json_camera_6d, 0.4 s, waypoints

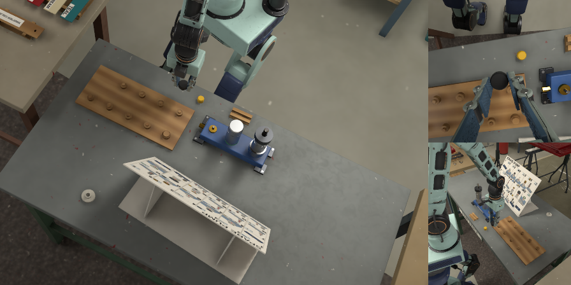R -95 -186 1592, -10 34 93, 93 36 -3, 30. Base. Camera 1495, 12 -40 -91
{"arm": {"position": [-0.095, -0.186, 1.592], "rotation": [0.344, -0.869, 0.355, 0.934, 0.357, -0.029], "gripper": 0.030}, "base": [0.000, 0.000, 0.000]}

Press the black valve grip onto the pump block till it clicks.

{"arm": {"position": [-0.047, -0.136, 1.571], "rotation": [-0.318, -0.907, 0.275, 0.935, -0.251, 0.253], "gripper": 0.022}, "base": [0.000, 0.000, 0.000]}
